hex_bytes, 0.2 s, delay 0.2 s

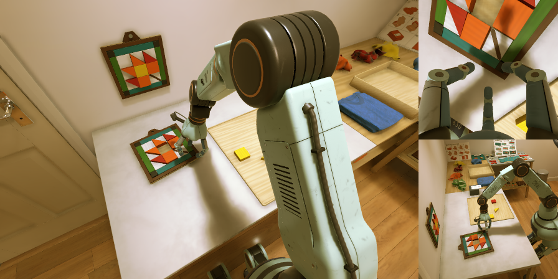R -75 595 446, -22 97 -12, 82 25 52, 56, tips 0 -36 147, 31 18 147, -31 18 146. Base. Camera 665, 0 77 64, 100 0 0

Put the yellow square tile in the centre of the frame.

6BCA5376280280D84D9B5800800800800800800800800800800800800
